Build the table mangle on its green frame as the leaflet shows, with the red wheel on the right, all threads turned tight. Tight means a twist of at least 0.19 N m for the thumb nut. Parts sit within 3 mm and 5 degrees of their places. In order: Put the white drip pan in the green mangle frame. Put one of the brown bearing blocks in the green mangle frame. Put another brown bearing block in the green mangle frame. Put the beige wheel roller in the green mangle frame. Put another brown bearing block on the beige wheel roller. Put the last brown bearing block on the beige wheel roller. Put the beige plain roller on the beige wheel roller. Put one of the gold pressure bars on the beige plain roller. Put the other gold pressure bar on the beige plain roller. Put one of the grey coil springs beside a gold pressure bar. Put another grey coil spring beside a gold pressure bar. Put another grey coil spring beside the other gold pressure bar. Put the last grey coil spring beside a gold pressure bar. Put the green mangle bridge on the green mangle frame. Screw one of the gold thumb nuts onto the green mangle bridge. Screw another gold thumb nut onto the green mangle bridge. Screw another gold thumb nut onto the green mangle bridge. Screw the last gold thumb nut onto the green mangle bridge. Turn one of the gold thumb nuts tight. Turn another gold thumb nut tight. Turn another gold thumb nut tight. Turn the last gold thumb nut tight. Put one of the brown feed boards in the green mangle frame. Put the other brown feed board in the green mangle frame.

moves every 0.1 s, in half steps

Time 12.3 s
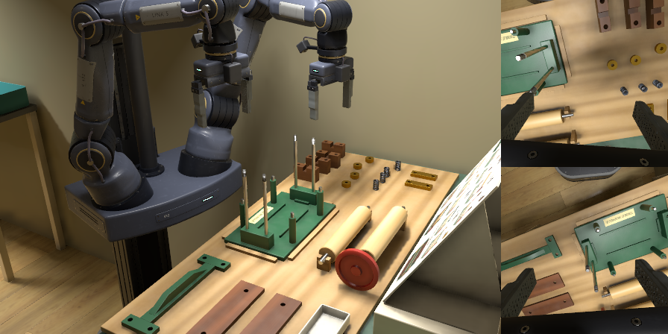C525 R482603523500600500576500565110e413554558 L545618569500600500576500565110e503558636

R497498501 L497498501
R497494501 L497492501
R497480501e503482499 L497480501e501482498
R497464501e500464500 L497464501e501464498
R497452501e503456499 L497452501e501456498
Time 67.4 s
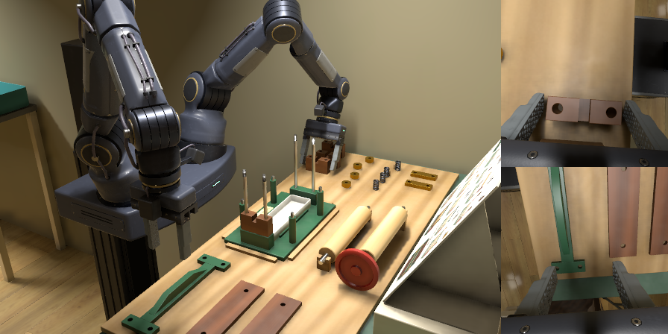C525 R458640455500600500584500446061e430542517 L541673608475589462416500555088e517565592

hold
hold
hold
hold
hold
R501500503 L499496502
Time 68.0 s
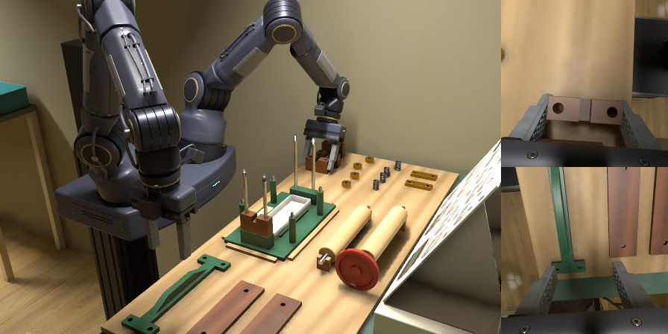C525 R458640455500600500584500446061e430542517 L541673608475589462416499555070e517565592

R518500510 L499480502
R539498517499500497500 L498458499
R564498528498500495500 L496432489
R586498538497500492500 L492412479e434450497
R596498540495500491500 L486410461e424454489
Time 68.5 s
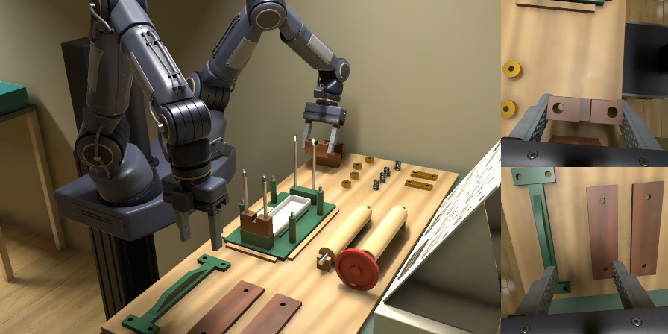C525 R471640460503600498584496446061e434542520 L541659605475589462416500554070e507556593

R600498541494500493500 L481416444500500500500e419460486
R599498543494500493500 L479420432e417466486
R600498541495500491500 L478422431e420472487
R598498540495502491500 L478424431e426478490
R597498542495500491500 L478424431e432484492
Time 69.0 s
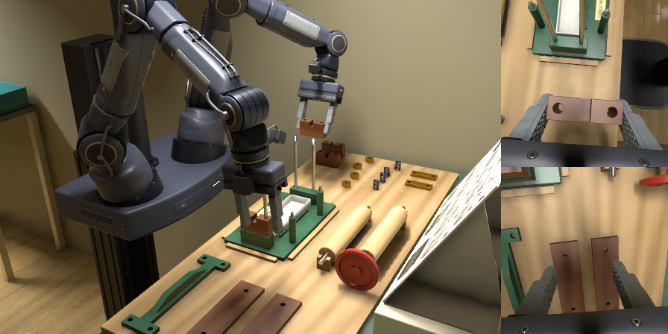C525 R502640473510599493583487446061e446545527 L535635586476589462416500554070e484547590

R599498543495500491500 L478424431e435488494
R600498541495500491500 L476426429e441492494
R598498540495500491500 L475444426e453500488
R599498543495500491500 L474462419e460506482
R598498540495500491500 L476482424e470510478
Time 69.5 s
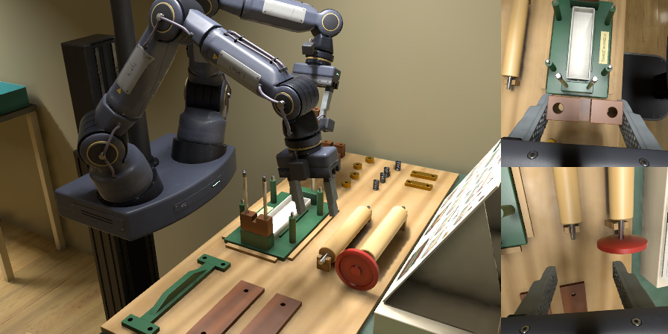C525 R529640484517598488582479447061e460552534 L529620565476589463416500554070e469546587

R598500540495500491500 L478496436e479512478
R594510539497500492500 L484512461
R586524533496500494500 L494520484
R568544519498500495500 L499512497
R552560510498500495500 L498502499
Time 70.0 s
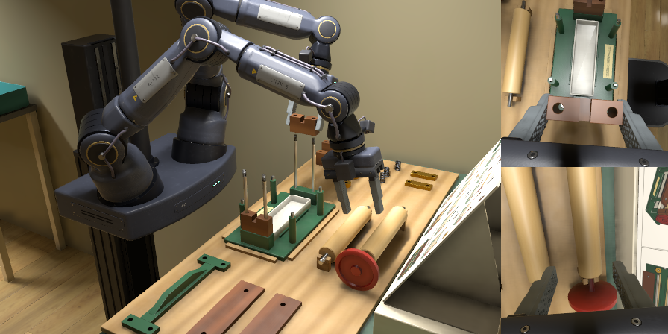C525 R553648492522596486581474447061e473565538 L527623558475589462416500554070e466548583

R532560501
R516546498
R505522498
R500506500
hold
hold
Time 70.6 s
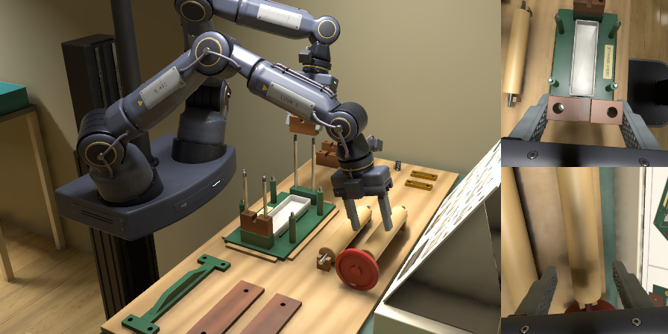C525 R557656492523596485580472447061e479572537 L527623557475589462416500554070e466548583

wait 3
R498498499
hold
L497500501
R497498501
hold
L497500501
L497506501498500499500
L497510501
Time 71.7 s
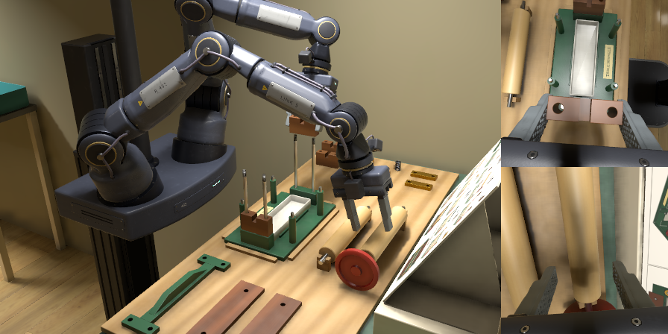C525 R556656492523596485580472447061e479572537 L527624557475589462416500554070e466548583

L499510502
L499508502
L497508501
L497508501
L497506501
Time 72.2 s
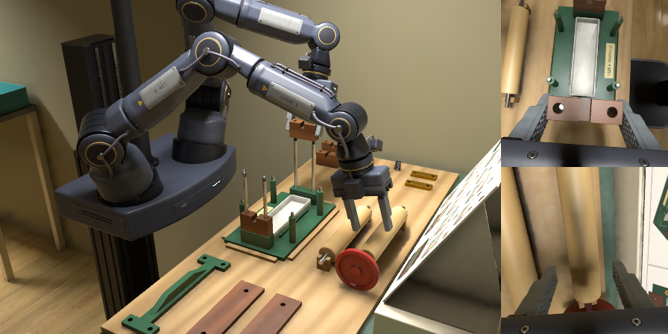C525 R556656492523596485580472447061e479572537 L527627558475589461416500554070e467548582

hold
hold
R502510501500498500500 L498520499
R506524502 L498544499e516516479
R513538506 L500564500e524522471
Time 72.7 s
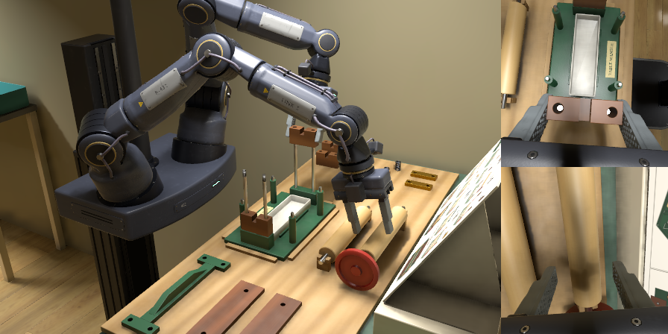C525 R557659492523596485581472448061e480573537 L527632557475589461416500554070e469550580

R517544507 L499576502e528526471
R513538506 L498584504e533530469
R508526501 L497584503e536532468
R502512501 L497576501e535532469
L497568501e533532475
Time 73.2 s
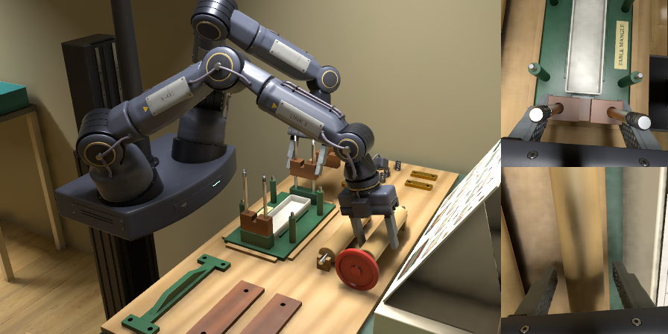C525 R561668493523596485581472448061e483580536 L527655557475589461416500554070e477558572

R499498502 L497548501e525526483
L497528501
L499512502
hold
R497498501500500500465 L499500502500500500510
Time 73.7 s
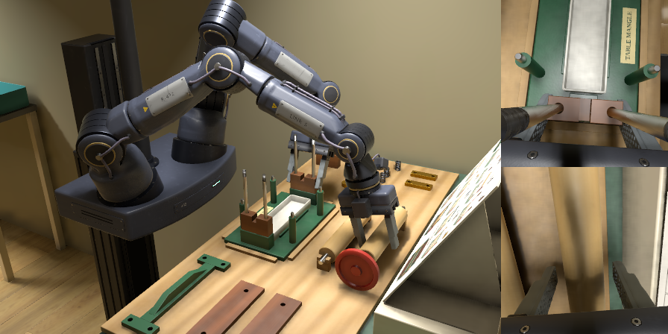C525 R561667493523596485581472448061e483580536 L527662557475589462416500554070e481561569

hold
hold
hold
hold
hold
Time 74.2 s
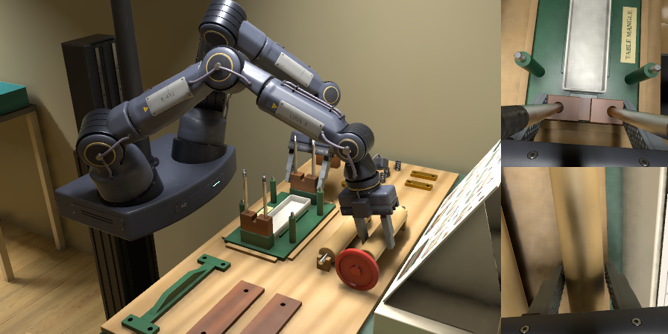C525 R561667493523596485581472448040e483580536 L527662558475589462416500554080e481561569

hold
hold
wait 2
R499478502 L500486504
R497454503497500501500 L503474512
R491424507 L516470533
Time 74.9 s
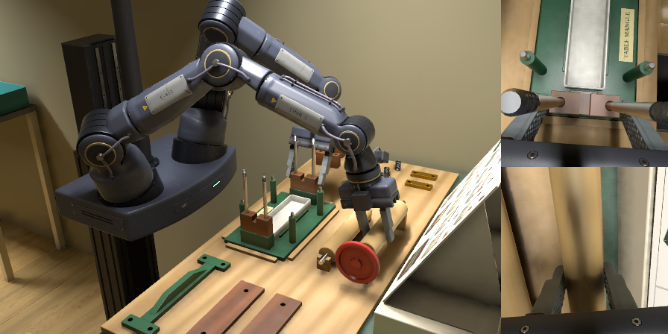C525 R561663493523596485581473448039e482578537 L527660559475589462416500554080e480560571

R478408516501500503500 L533474556501500498500e528492516
R456414531504500506500 L543478577504500495500e534496517
R433428543506500507500 L544480593510500491503e533496519
R421436551507500509500e448436539 L539486602518500488500e523498512
R418438554506500511500e445442537 L536492607524500484505e514504502
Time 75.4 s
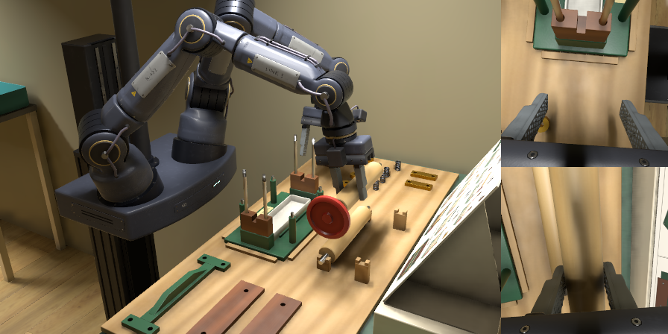C525 R545641503517598489582480447039e470561544 L539654583482594470416501554080e487557576

R416440553506500511500e441444531 L534496608527500483500e512508497
R413440554506500511500 L535496611530500482500e515510496
R413444556508500512500 L534496608528500482500e517512496
R409450559508500512500 L531500603527500483503
R406466560508500512500 L524514580521498487500
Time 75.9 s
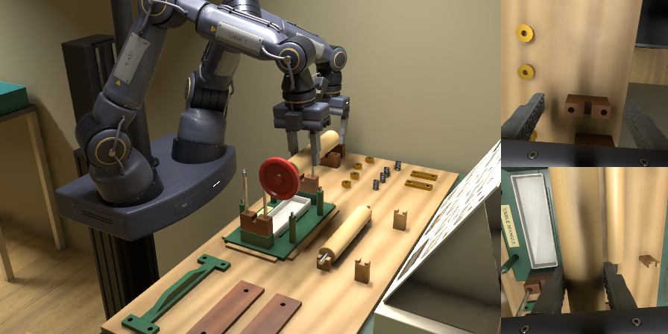C525 R524628517508600494584490446039e451546552 L548653610496600492416500554088e492559576

R408484560508500512500 L515530555515500491500
R427496547506500511500 L507540529509500495500
R446500533505500509500 L503540512
R471500516 L501524503
L498508499501500498500
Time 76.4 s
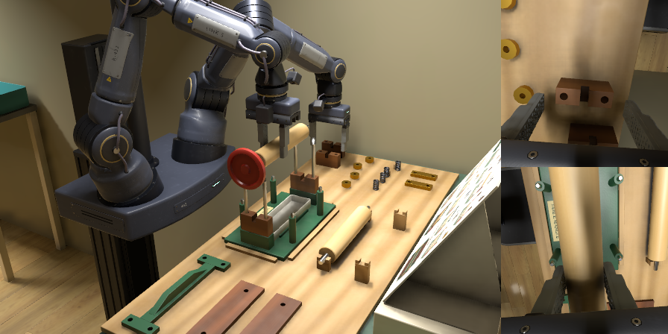C525 R508627528500600499584500446039e439541554 L551662618500600499416500554088e499563576

hold
L497498501
R497500501
R498518499500502500500
R496540498
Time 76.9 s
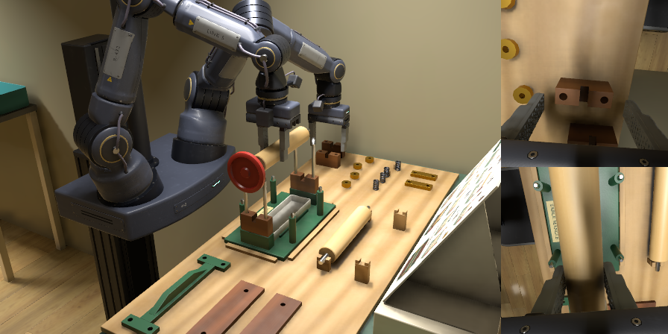C525 R508629528500600499584500446039e440541554 L550662618500600500416500554088e498563576

R496568498502500501500
R497586501
R496592500
R496580500
R496562500
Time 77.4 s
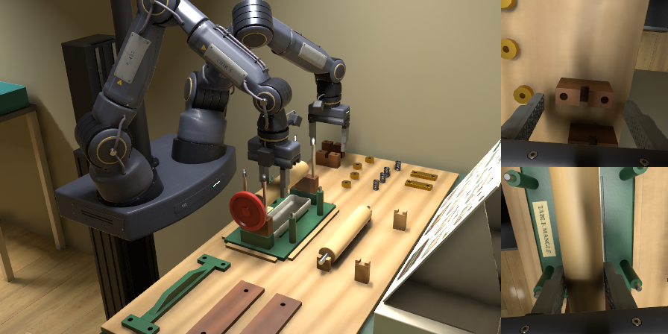C525 R507653527499600500584501446039e450546554 L551662618500600500416500554088e498563576

R497546501
R497530501
R497518501
R497506501
hold
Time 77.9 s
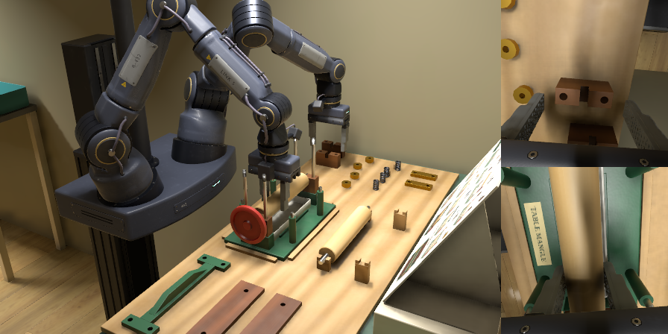C525 R507660528500600500584500446039e455549554 L550662618500600500416500554088e498563576

hold
L498514499e510512491
L498528499
L500532500
L498528499500502500500
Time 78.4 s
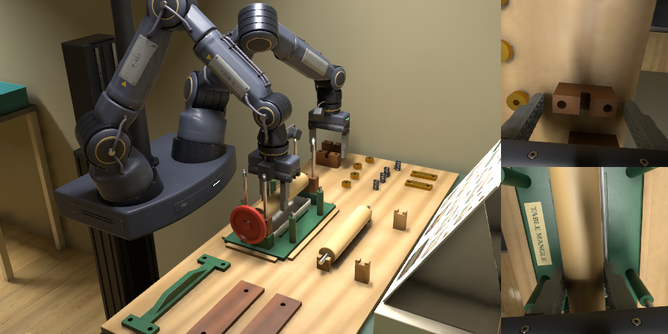C525 R507660528500600500584501446039e455549554 L551668618500600500416500554088e501565575

L497516501
hold
hold
R498502499498500499513 L498498499500500500468
hold
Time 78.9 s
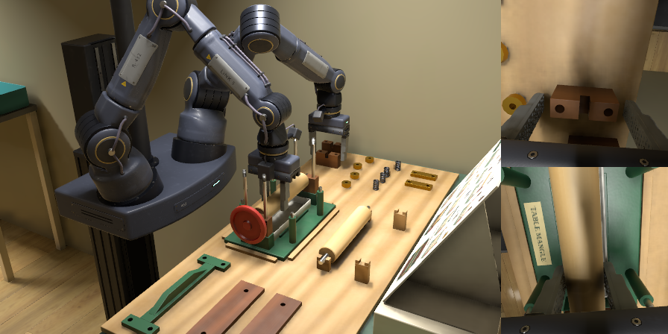C525 R507660528500600500584500446039e455549554 L551670618500600500416500555088e503566575

hold
hold
hold
hold
R497494501 L497494501
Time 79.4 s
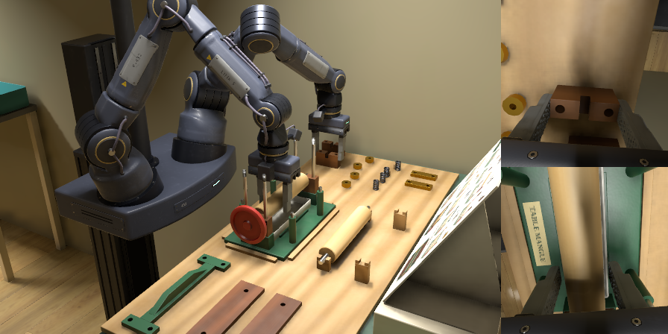C525 R507660527500600500584500446052e455549554 L551670618500600500416500555069e503566575

R497476501 L497478501
R497454501 L496456498
R497426501 L492430488e453478493
R498404499 L485414474e434478487
R498394499 L472414453e419480480
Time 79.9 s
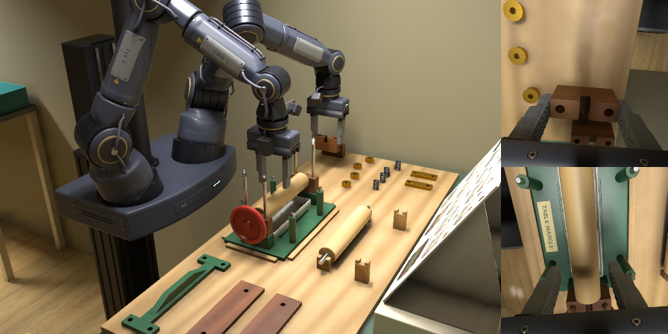C525 R507642528500600500584500446052e447544554 L549654614500600500416500555069e493561574

R496394498 L464420437
R491416492 L460428426
R485440480 L459428423
R471466457 L459428423e413502484
R456484435 L459430423
